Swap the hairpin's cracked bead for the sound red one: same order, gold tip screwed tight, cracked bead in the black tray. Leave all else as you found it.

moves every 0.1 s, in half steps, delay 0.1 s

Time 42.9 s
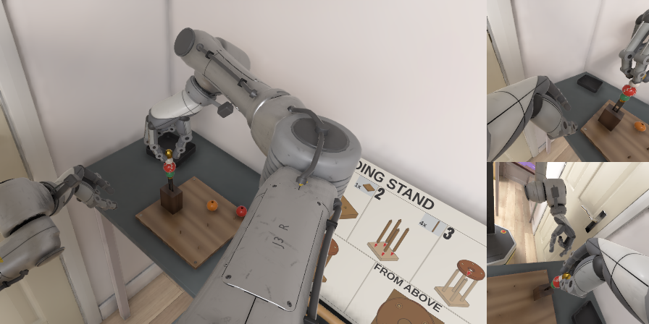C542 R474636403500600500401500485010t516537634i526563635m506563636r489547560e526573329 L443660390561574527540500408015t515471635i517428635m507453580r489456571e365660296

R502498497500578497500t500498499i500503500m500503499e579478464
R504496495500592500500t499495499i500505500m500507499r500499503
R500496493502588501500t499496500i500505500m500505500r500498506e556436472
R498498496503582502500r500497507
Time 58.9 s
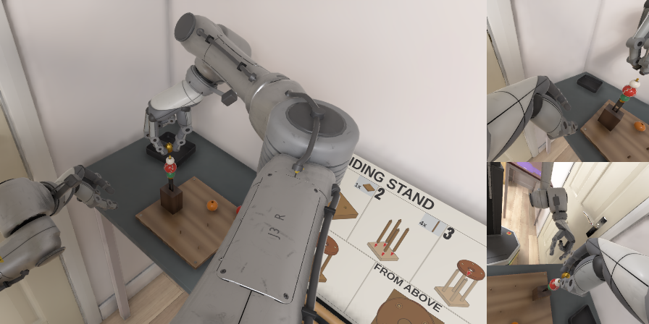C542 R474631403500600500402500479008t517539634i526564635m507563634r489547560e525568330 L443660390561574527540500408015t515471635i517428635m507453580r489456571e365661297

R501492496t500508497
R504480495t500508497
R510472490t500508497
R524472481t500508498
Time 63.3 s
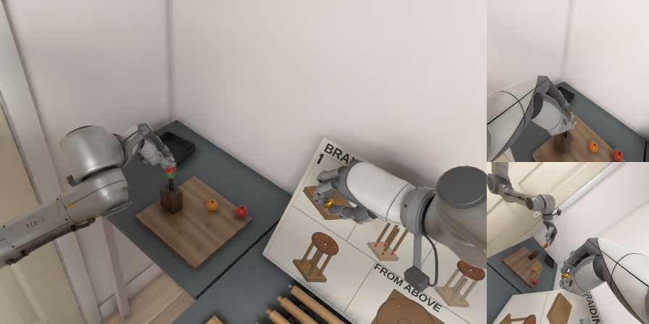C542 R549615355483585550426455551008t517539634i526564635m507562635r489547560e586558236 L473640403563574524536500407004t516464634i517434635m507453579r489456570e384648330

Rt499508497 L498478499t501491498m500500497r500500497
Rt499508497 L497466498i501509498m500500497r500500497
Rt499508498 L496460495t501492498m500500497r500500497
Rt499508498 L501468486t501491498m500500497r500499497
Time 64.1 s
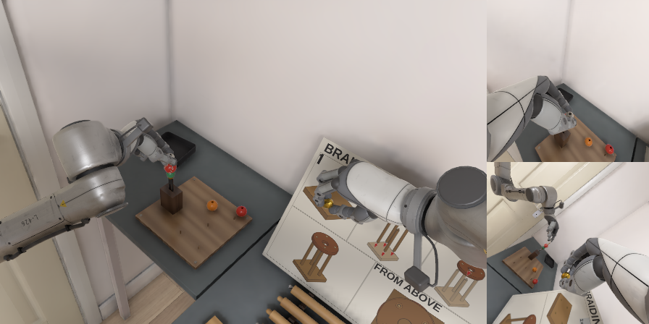C542 R549615355483585550426455551008t517539634i526564635m507562635r489547560e586558236 L475633395563574525536500407004t516463635i517434636m507452571r489455563e385646333

Rt499508497 L514548438e498526456
Rt499508497 L514566458t500491498m500500499r500499499e491524458
R497498500t499508498 L512580477e486520462
Rt499508498 L510590490e484518465
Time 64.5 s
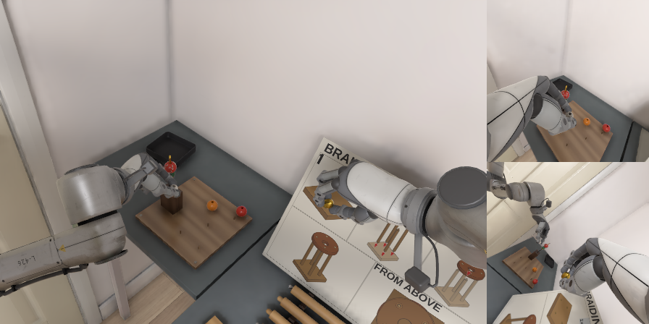C542 R549615354483585550426455551008t517539634i526564635m507562635r489547560e586558236 L478645384562574525536501407004t516463635i517434636m507452570r489454562e383651325

Rt499508498 L509594494e486514469
Rt499508498 L506590495t500491497e488512476
Rt499508498 L505580496t500491497e492510481
Rt499508497 L501558498t500491497
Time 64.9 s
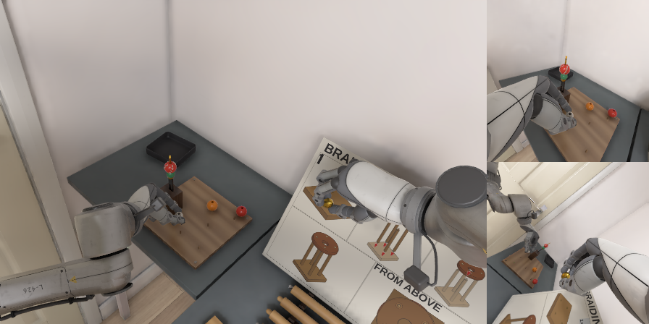C542 R549615355483585550426455551008t517539634i526564635m507562635r489547560e586558236 L481665383562574525536500407004t516463635i517434636m507452570r489454562e380655318

Rt499509497 L500534500t500491498
Rt499508497 L498516499t500492498
Rt499508498 L497506498t500491498
Rt499508498 Lt500491497
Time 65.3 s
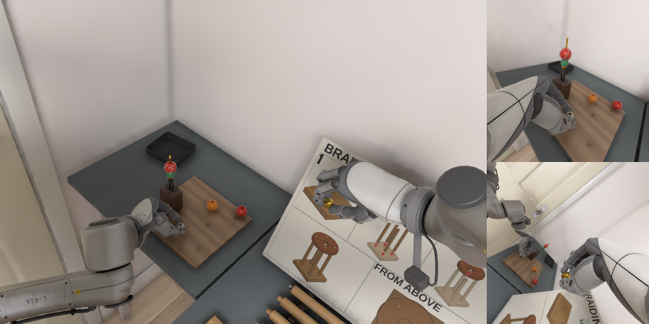C542 R549615355483585550426455551008t517539634i526564635m507562635r489547560e586558236 L481673383563574524536500407004t516463635i517434636m507452570r489454562e379656315

Rt499508498 Lt500491497
Rt499508498 Lt500491497
Rt499508497 Lt500492498
Rt499508497 L498502499t500492498
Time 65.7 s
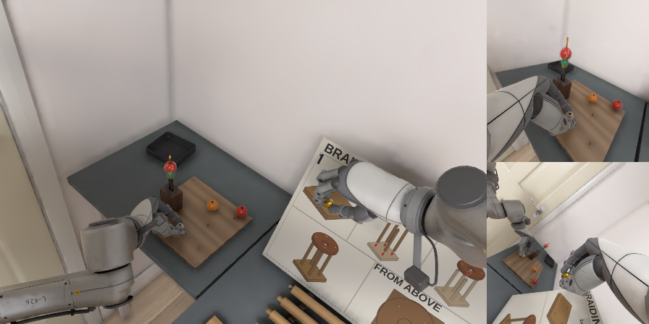C542 R549615355483585550426455551008t517539634i526564635m507562635r489547560e586558236 L481673383563574524536500407004t516463634i517434636m507452570r489454562e379656315

Rt499508497 L497508498t500491498
Rt499508498 L497512498t500491498
Rt499508498 L498512499t500491498
Rt499508498 L498514499t500491497
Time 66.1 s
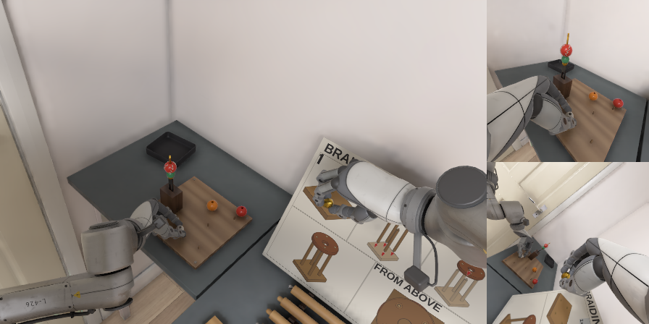C542 R549615355483585550426455551008t517539634i526564635m507562635r489547560e586558236 L481675383563574524536500407004t516463635i517434636m507452570r489454562e379656314

Rt499508498 Lt500491497
Rt499508498 L497502498t500491497
Rt500509497 Lt500492498
Rt500508497 Lt500492498
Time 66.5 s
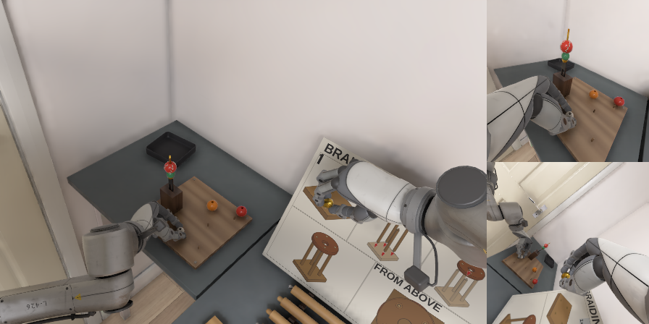C542 R549615355483585550426455551008t517539634i526564635m507562635r489547560e586558236 L481676383563574524536500407004t516463634i517434636m507452570r489454562e379657314

Rt499508497i499495499 Lt500493498i502508497
Rt499508498 Lt500497499i501503499
Rt499508498 Lt500501500i499500500
Rt499508498i499494498 Li499500500
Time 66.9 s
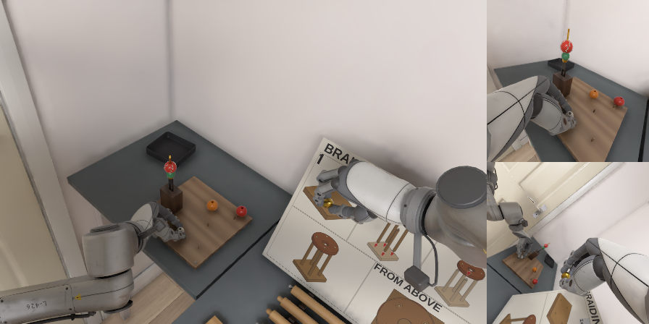C542 R549615355483585550426455551008t517539634i526564635m507563635r489547560e586558236 L481676383563574524536500407004t516463634i517433636m507452570r489454562e379657314

Rt499508498 Li499500500
Rt499507498i499495498m500498499 Lt500502500i500499500
Rt499507498 Lt500503500i500498500
Rt499506498i499496499m500499500 Lt499508500i500494499m500500502r500501502
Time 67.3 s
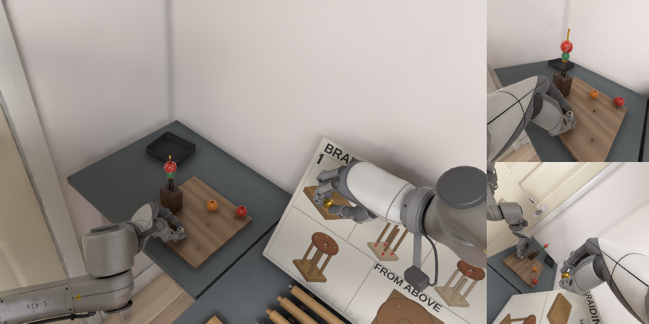C542 R549615355483585550426455551008t517539634i526563635m507562635r489547560e586558236 L481676383563574524536500407006t516464634i516432636m507452570r489454562e379657314

Rt499506498r500499501 Lt498510500i499493499m500501505r500502505
Rt499506498 Lt498511500i499496499r500502507
Rt499505498 Lt499509500i499500500r500501506
Rt499505499 L497490498t499507501i501502501m500500502r500500504
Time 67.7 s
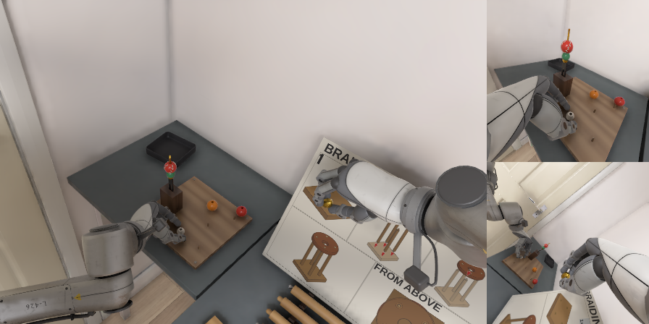C542 R548615355483585550426455551008t517539634i526564635m507563635r489546561e586558236 L481676383563574524536500407015t515471633i516426635m507453574r489456568e379657314

Rt499505499 L494476498t499506501i501502500m500500502e500494510
Rt500507498m500498499 L491450498t500500501m500500502r500500501e498492516
Rt500506498m500499499 L483428500i499498500m500500502r500500501e500492520
Rt500505498 L474418511t500499500i499496500m499500502e497488528
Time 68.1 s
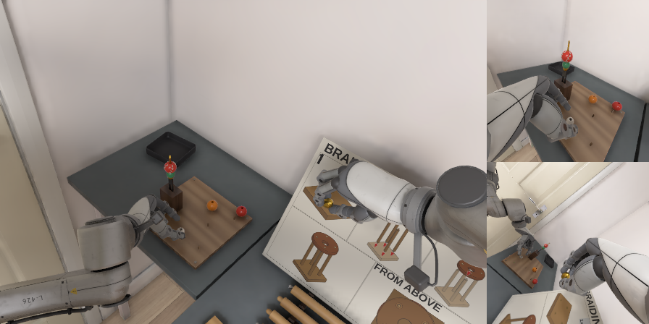C542 R549615355483585550426455551008t517539634i526564635m507563635r489546561e586558236 L480669383563574524536500407019t514476634i517427635m507454576r489456571e378656315

Rt499505499i499496499r500500501 L464416525499500502500i500497500m499500502e493482540
Rt500506498m500498499 L455418544497500508500m500500502e492474554
Rt500508497i499495498 L449424555495500514500m500499502e495468564
Rt500508497r500500499 L453432553495500514500e496466562
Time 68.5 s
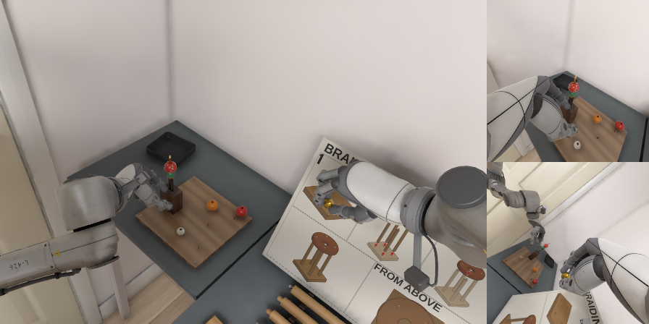C542 R549615355483585550426455551008t517539634i526564635m507563635r489546562e586558236 L472652390560577523536500407021t514475634i517424635m507454579r489456571e376652323

Rt500508498 L461442546497500510500
Rt500508498 L481462536498500506500
Rt500508498m500497499r500501499 L501484528
Rt500508498 L518502523
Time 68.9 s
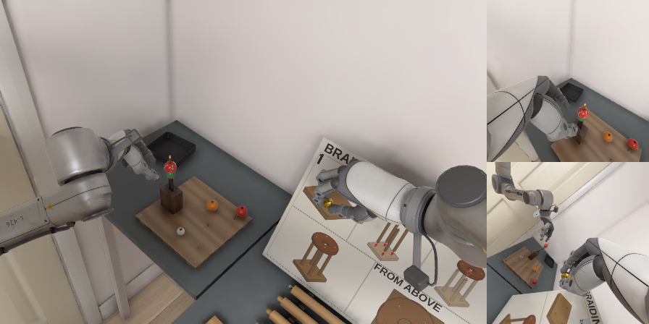C542 R548615355483585550426455551008t517539634i526564635m507563635r489546561e586558236 L466642399555581521536500407021t514475634i517423635m507453580r489456571e376646334

Rt500508498i498494498 L531512518
Rt500508497m500498499 L530514513
Rt500508497 L524512508
Rt500508497 L513506502
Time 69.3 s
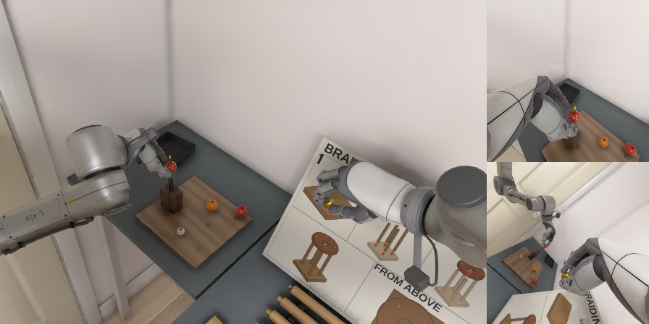C542 R549615355483585550426455551008t517539634i525564635m507563635r489547560e586558236 L472645403555581521536500407021t514475634i517423635m507453580r489456571e381645336

Rt500508498 L502502501
Rt500508498
Rt500508498
Rt500508497 Lt500498500
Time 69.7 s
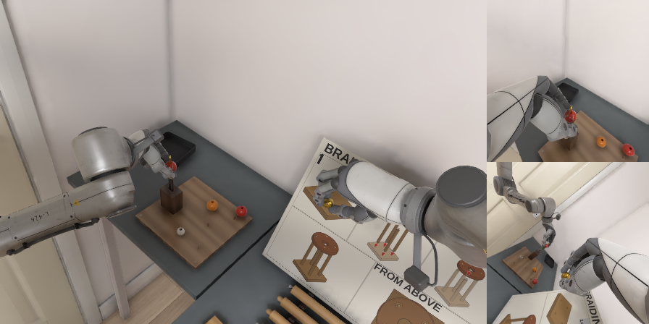C542 R549615355483585550426455551008t517539634i525564635m507563635r489547560e586558236 L473646403555581521536500407021t514475634i517423635m507453580r489456571e382645336

Rt500508497 L498498499t501495500i500504500
Rt500508497i499494498 Lt501495500i500505500
Rt500508498 Lt501495500i500505500
Rt500508498 Lt501496500i500505500
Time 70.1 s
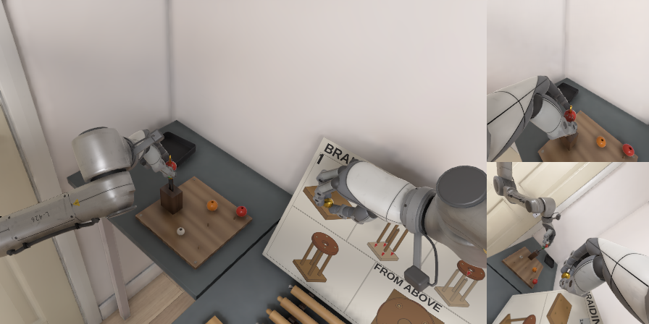C542 R549615355483585550426455551008t517539634i525564635m507563635r489547560e586558236 L473646403555581521536500407015t515471634i517427636m507453580r489456571e382645336

Rt500508498 Lt501496500i500505500
Rt500508497 Lt500499500i500502500
Rt500508497 Lt500495498i500505498m500500499r500500499
Rt500508498 Lt501493498i501507498m500500496r500500497
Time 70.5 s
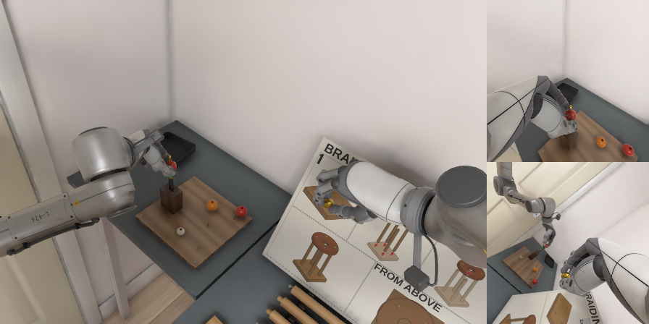C542 R549615355483585550426455551008t517539634i526564635m507563635r489547560e586558236 L473645403555581521536500407012t515469635i517429636m507453580r489456571e382645336

Rt500508498 L497488498t501491498i501508498e500492510
Rt500508498 L497474498t501492498m500500497r500500497
Rt500508497 L498454499t501492498m500500497r500500497
Rt500508497 L498438499t500492498m500500497r500500497
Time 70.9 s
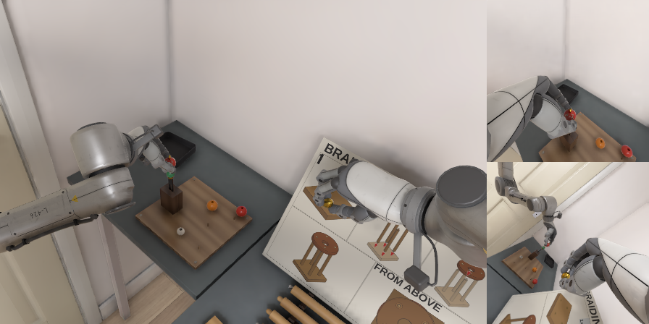C542 R549615355483585550426455551008t517539634i526564635m507563635r489547560e586558236 L473642403555581521536500407011t515468634i517430635m507453576r489456568e382644337

Rt500508498 L498436503
Rt500508498 L496446509t500493498m500500497r500499497e513474530
Rt500508498 L494466525500502500500
Rt500508497 L491486546t500493498m500500497r500499498
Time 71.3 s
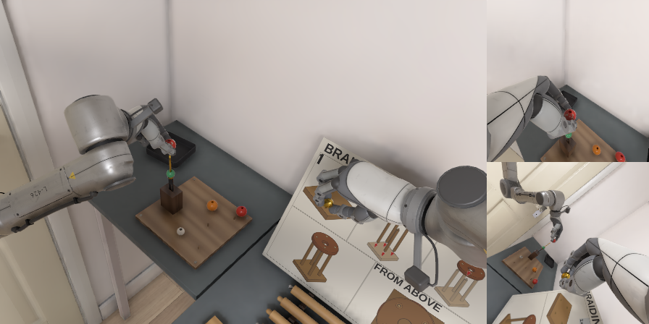C542 R549615355483585550426455551008t517539634i526564635m507563635r489547560e586558236 L473630405555581521536500407011t515468634i517430635m507452572r489456564e386639342

Rt500508498 L489504572500504500500
Rt500508498 L486514592499506502500
Rt500508498 L483516602502506501500e486464539
Rt500508497 L482518604502506501500
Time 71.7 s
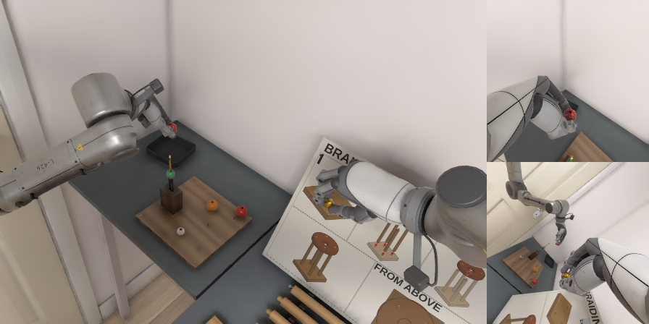C542 R549615355483585550426455551008t517539634i526564635m507563635r489547560e586558236 L471632422555582518532499405011t515468634i517430635m507453570r489455563e385634348

Rt500508497 L481518606502508501500t500492498m500499500r500499499
Rt500508498 L484518605500508500500t500492498
Rt500508498 L485528591500506500500t500492499
Rt500508498 L486540572503504500500
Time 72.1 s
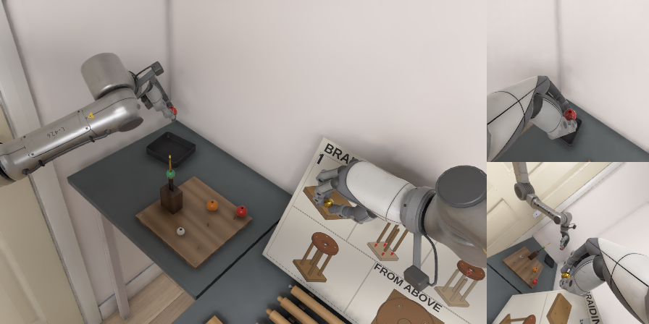C542 R549615355483585550426455551008t517539634i526564635m507563635r489547560e586558236 L469636444555582515527499404011t515468634i517430635m507452570r489454562e384626356

Rt500508497 L490558547503504500500t500493498
Rt500508498 L492574527502506501500t500492498e507502498
Rt500508498 L494590511502506501500t500492498e507512490
Rt500508498 L496600502502506501500t500493498e513520482
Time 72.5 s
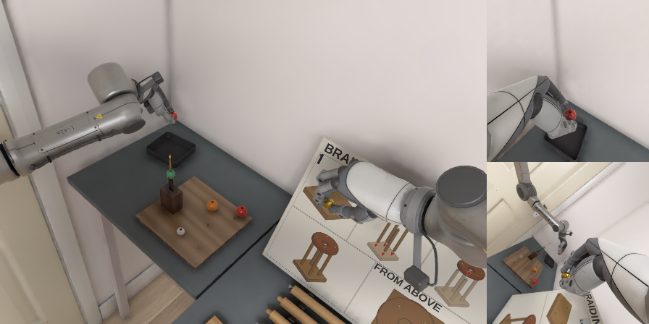C542 R549615355483585550426455551008t517539634i526564635m507563635r489547560e586558236 L467650454555583513523500403011t515468634i517430635m507452570r489454562e385624357

Rt500508497 L497600498t500493498e520522480
Rt500508497 L497592498t500493498e524518481
Rt500508498 L498572496t500492498e525512486
Rt500508498 L498550496t500492498
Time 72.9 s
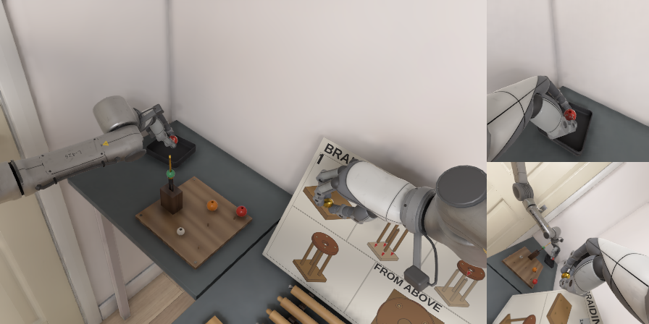C542 R549615355483585550426455551008t517539634i526564635m507563635r489547560e586558236 L467670454555583511520500402011t515468634i517430635m507452570r489454562e388628354

Rt500508498 L498532496t500493498
Rt500508497 L497522498t500493498
Rt500508497 L497512498t500493498
Rt500508498 Lt500493499
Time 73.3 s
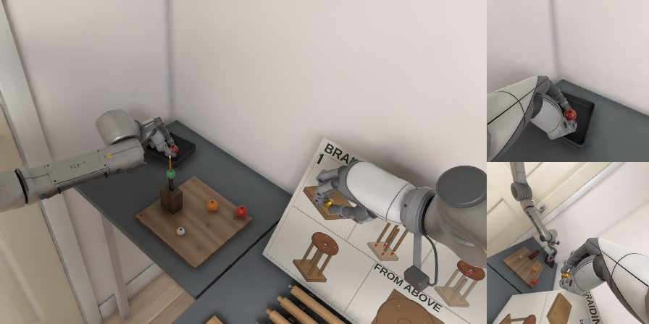C542 R549615355483585550426455551008t517539634i526564635m507563635r489547560e586558236 L467677454555583512521500402011t515468634i517430635m507452570r489454562e391629352

Rt500508498 Lt500493499
Rt500508498 Lt500492499
Rt500508498 Lt500493499i501506499
Rt500508498 Lt500497499i500503499
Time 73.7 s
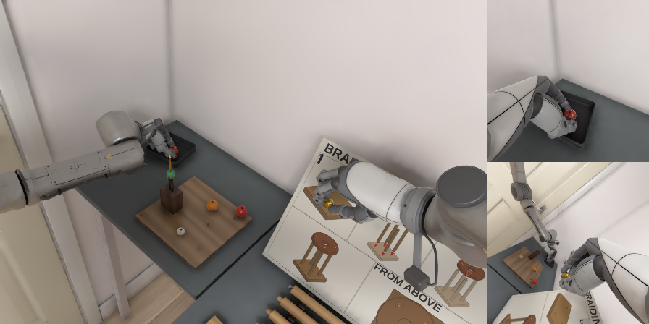C542 R549615355483585550426455551008t517539634i526564635m507563635r489547560e586558236 L467677454554583512521500402011t515468634i517430635m507452570r489454562e391629352

Rt500508497 Lt500501500i500500499
Rt500508497 Li500499500
Rt500508498m500499500 Lt500501500
Rt500508498m500498500 Li500499500
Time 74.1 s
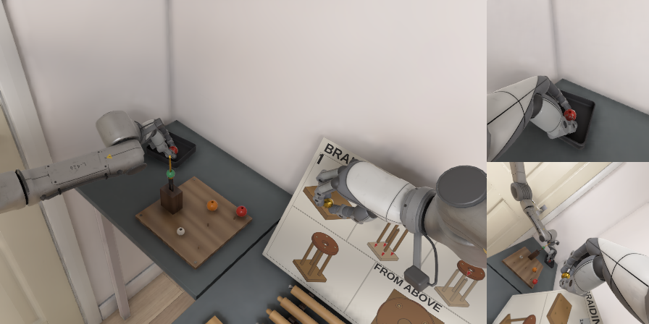C542 R549615355483585550426455551008t517539634i526564635m507563635r489547560e586558236 L467677454554583512521500402014t515470634i517428635m507452570r489454562e391629352

Rt500508498 Lt500503500i500498500
Rt500508497 Lt499506500i500495500m500500502r500501502
Rt500507498i499495498 Lt499507499i500496500m500501506r500502505
Rt500507498m500499499 Lm500500506r500501506
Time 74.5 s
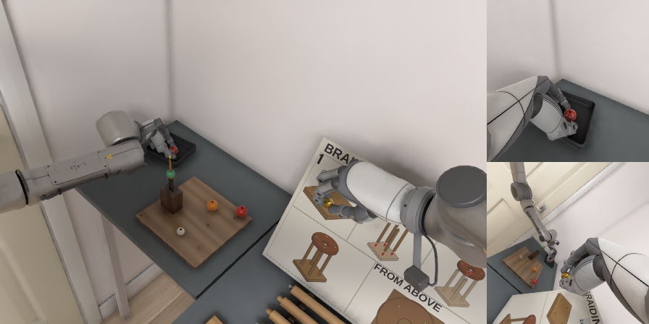C542 R549615355483585550426455551008t517539634i526564635m507563635r489547560e586558236 L467677454555583512521500402019t515473634i517425636m507452571r489455563e391629352

Rt500507498 Lm500500506r500501506
Rt500508498m500498499 L498488499t500500501m500501504r500501504
Rt500508497 L497474498t500498501m500501504r500501503
Rt500508497 L497450498m500500502
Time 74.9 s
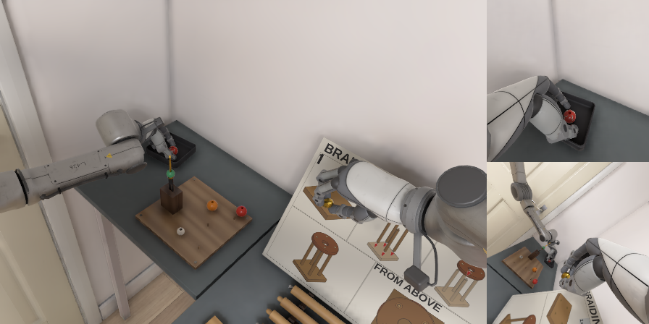C542 R549615355483585550426455551008t517539634i526564635m507563635r489547560e586558236 L468676454555583512521500402023t514477634i517423635m507453578r489457570e391629352

Rt500508497 L497430498
Rt500508498i499494498 L505416494
Rt500508498 L515414484e493480520
Rt500508498 L526414475500506497500
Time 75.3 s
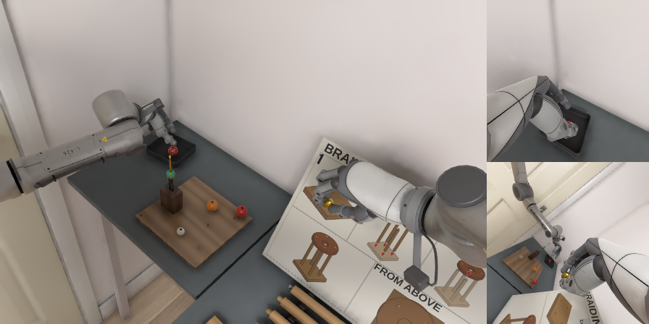C542 R548615355483585550426455551008t517539634i526564635m507563635r489547560e586558236 L468661453555583512521501402021t514475634i517423635m507453580r489457571e388628354

Rt500508498 L534418468501510496500
Rt500508498 L544424458499512494500
Rt500508498 L554432448499514494500
Rt500508497 L563446439500514493500
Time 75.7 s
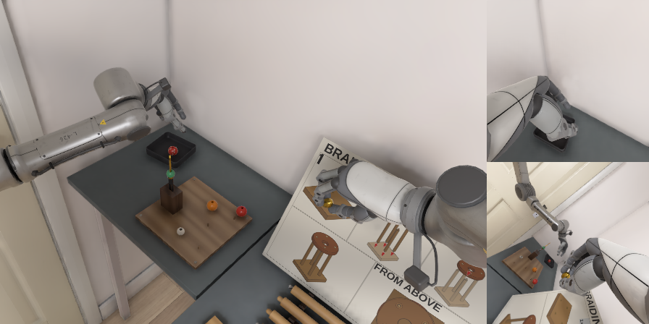C542 R549615355483585550426455551008t517539634i526564635m507563635r489547560e586558236 L477644445558581508514500401021t514475634i517423635m507453580r489457571e387625356

Rt500508497 L566462435500514493500e524500495
Rt500508498 L567480430499514494500e526506492
Rt500508498 L569492427499514494500e531512486
Rt500508498 L569500427499512494500e537516480
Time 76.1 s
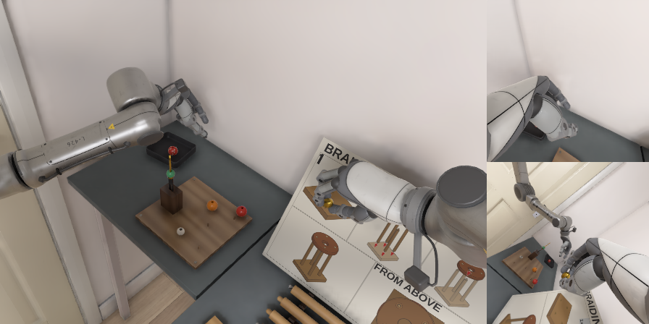C542 R549615355483585550426455551008t517539634i526564635m507563635r489547560e586558236 L492638430562579503504500400021t514475634i517423635m507453580r489457571e391626355

Rt500508497 L569500427501510496500e538514479
Rt500508497 L565510426501506496500e533510482
Rt500508498 L562522427e521498496
Rt500508498 L548540436e509496502
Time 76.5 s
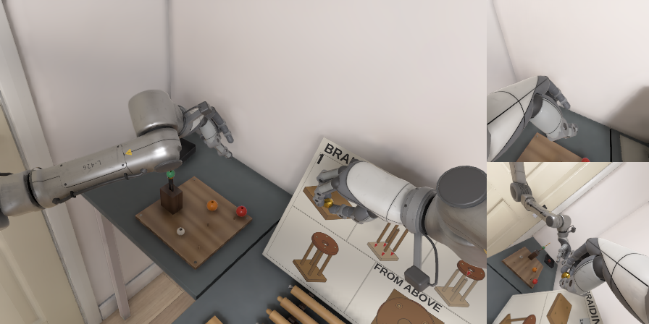C542 R549615355483585550426455551008t517539634i526564635m507563635r489547560e586558236 L507639414564577499499500400021t514475634i517423635m507453580r489457571e398629350

Rt500508498 L531558446e508512486
Rt500508498 L512576457e506530469
Rt500508498 L500586467e498536463
Rt500508498 L490586477
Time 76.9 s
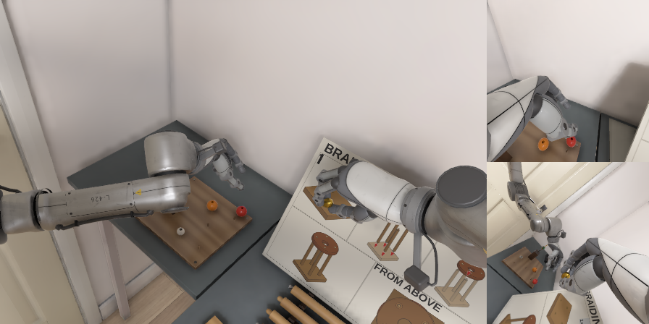C542 R549615355483585550426455551008t517539634i526564635m507563635r489547560e586558236 L513653404564577499499500400021t514475634i517423635m507453580r489457571e399632347

Rt500507498 L486580482
Rt500507498i499495499 L487560488
Rt500506498 L490538493
Rt500506498 L495518496
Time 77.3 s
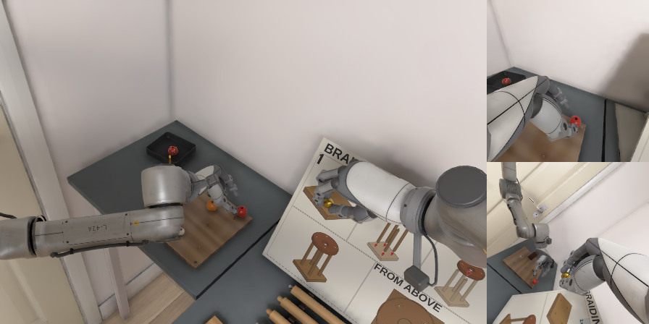C542 R549615355483585550426455551008t517539634i526564635m507563635r489547560e586558236 L511669401564577499498500400021t514475634i517423635m507453580r489457571e397639340

Rt500505498i499496498m500499499r500499500 L497506498
Rt500505499i499496499m500499500r500499501
Rt500506498
Rt500508497i499495498m500498499
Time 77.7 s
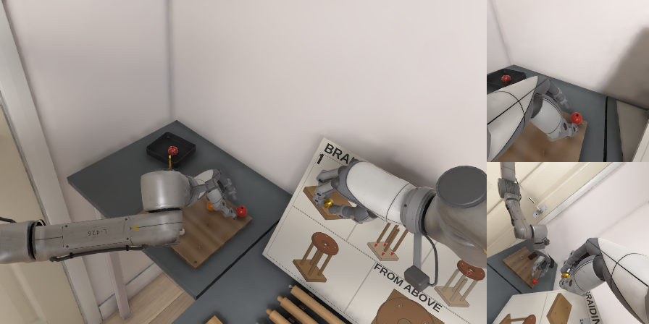C542 R549615355483585550426455551008t517539634i526564635m507563635r489546561e586558236 L511671400564577499498500400021t514475634i517423635m507453580r489457571e397640339

Rt500507498i499495498
Rt500506498
Rt500508498r500500499 L498496499
Rt500508498
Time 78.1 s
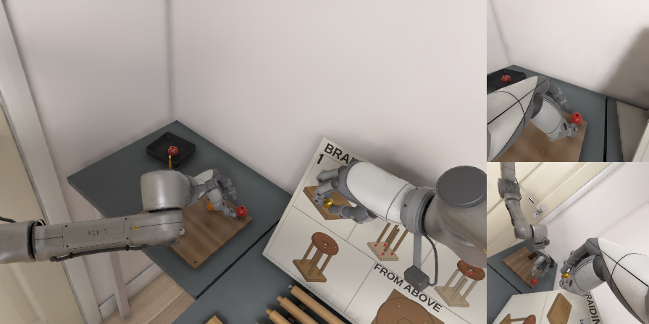C542 R549615355483585550426455551008t517539634i526563635m507563635r489546561e586558236 L511671400564577499498500400021t514475634i517423635m507453580r489457571e397640339

Rt500508498
Rt500508497
Rt500508497r500501500
Rt500508497 L500500500
L504506501
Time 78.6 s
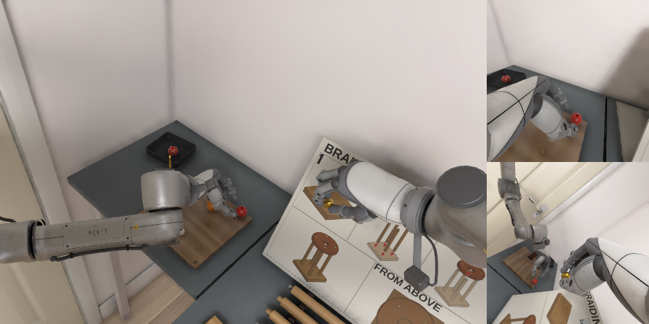C542 R549615355483585550426455551008t517539634i526564635m507563635r489546560e586558236 L511670400564577499498500400021t514475634i517423635m507453580r489457571e397640339

L510510500
L513516500
L513518500
L511516498e519494502
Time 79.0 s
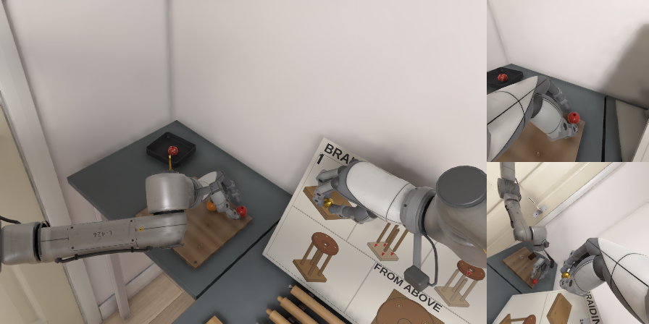C542 R549615355483585550426455551008t517539634i526564635m507563635r489547560e586558236 L514673401564577499498500400021t514475634i517423635m507453580r489457571e400640338

L508510499
L503504500
hold
Lt500498500
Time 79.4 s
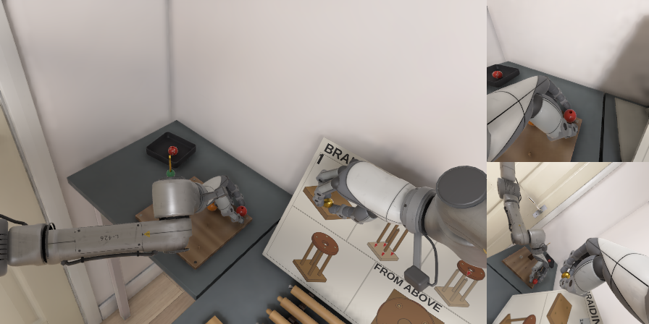C542 R549615355483585550426455551008t517539634i526564635m507563635r489547560e586558236 L516676401564577499498500400021t514475634i517423635m507453580r489457571e402639338

Lt501495500i500504500
Lt501494500
Lt501495500i500505500
Lt501495500i500505500
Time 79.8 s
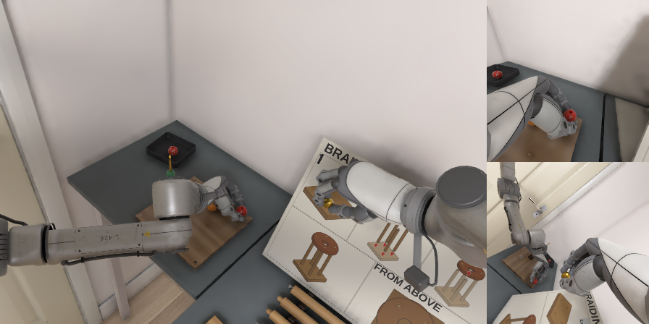C542 R549615355483585550426455551008t517539634i526564635m507563635r489547560e586558236 L516676401564577499498500400014t515470634i517427635m507453580r489457571e402639338

Lt501496500i500505500
Lt500498499i500502499
Lt500494498i500506498m500500499r500500499
Lt501493498i501507498m500500496r500500497
Lt501493498
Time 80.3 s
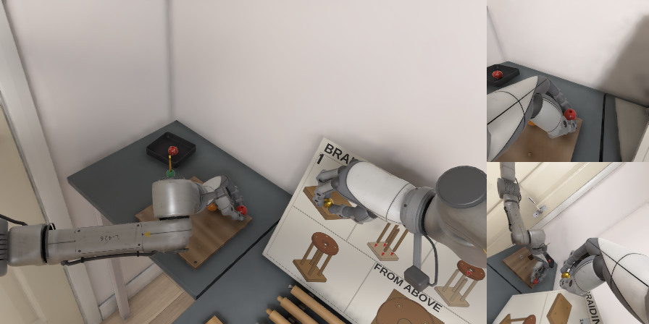C542 R549615355483585550426455551008t517539634i526564635m507563635r489547560e586558236 L516676401564577499498500400011t515468634i517429635m507453580r489457571e402639338

Rt501507498i498494498 Lt500493498m500500497r500500497
Lt500493498m500500497r500500497
Lt500494499m500500497r500500497
hold
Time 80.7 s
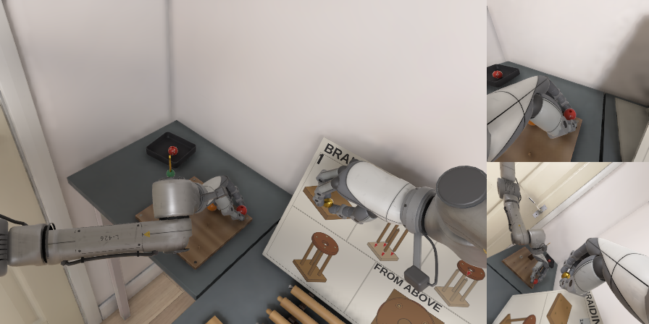C542 R549615355483585550426455551008t517539634i526564635m507563635r489547560e586558236 L516676401564577499498500400011t516468634i517429635m507453575r489457567e402639338

L498488499t500494499m500500497r500499497
L498476499t500493498m500500497
L496460499
L496446499t500493498m500499498r500499499
